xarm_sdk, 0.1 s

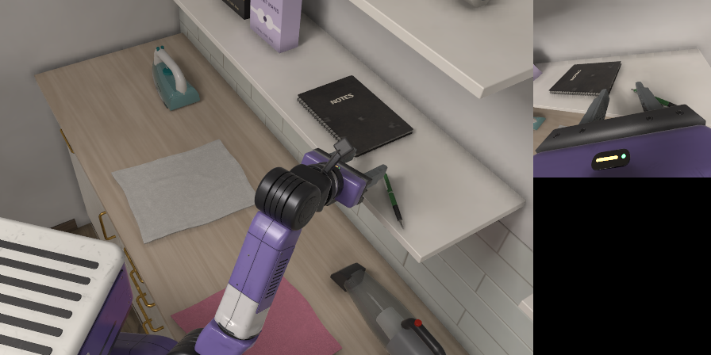R 680 -579 557, 82 -40 -41, -44 -90 -1, 56. Camera -84 -554 1292, 67 14 -73, 24 -97 4
arm.set_servo_cartesian([679.9, -578.7, 557.2, -179.1, -66.0, -26.9])
arm.set_gripper_position(431)

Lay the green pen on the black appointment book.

arm.set_servo_cartesian([643.5, -614.5, 556.5, -180.1, -66.5, -19.8])
